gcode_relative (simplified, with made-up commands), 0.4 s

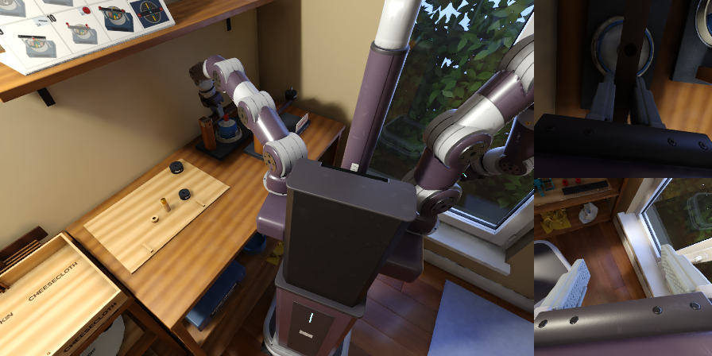R 298 -279 252, 56 38 -73, 80 -46 38, 94. L 425 638 179, 27 -7 -96, -24 -97 1, 24. Base. Camera -496 14 848, 65 27 -71, 37 -93 -2

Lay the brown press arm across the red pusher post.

T2 G91 G1 X0.1 Y-0.9 Z-0.8 A0.3 B0.0 C0.2 S39.7
